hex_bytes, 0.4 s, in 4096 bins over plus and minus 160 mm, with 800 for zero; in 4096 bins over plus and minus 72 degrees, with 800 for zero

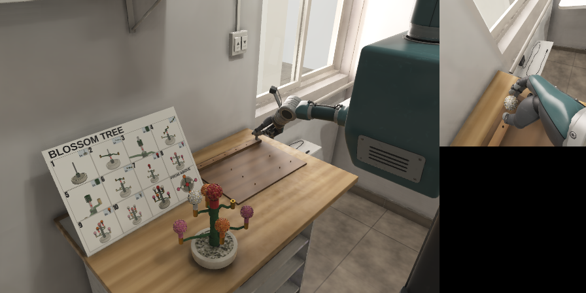R 162 642 1233, -74 66 13, 48 37 80, 44, tips 15 17 125, 24 76 125, 6 77 126, -10 40 66, -21 39 59. Camera 703, 0 50 87, 100 -1 0

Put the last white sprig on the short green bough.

7FF80B80480A7FA7F9CF58008A9800800754801800744801800800800800800800
